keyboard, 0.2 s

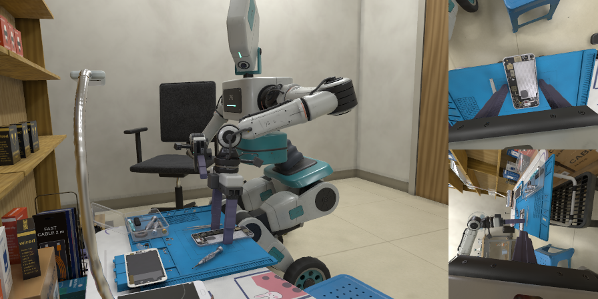R -81 265 1137, 14 35 -93, -5 94 35, 0. L -20 357 849, -11 99 -4, 35 0 -94, 87. Camera 373, -1 16 99, 100 3 0

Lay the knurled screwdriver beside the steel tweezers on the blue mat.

L> r9 x35
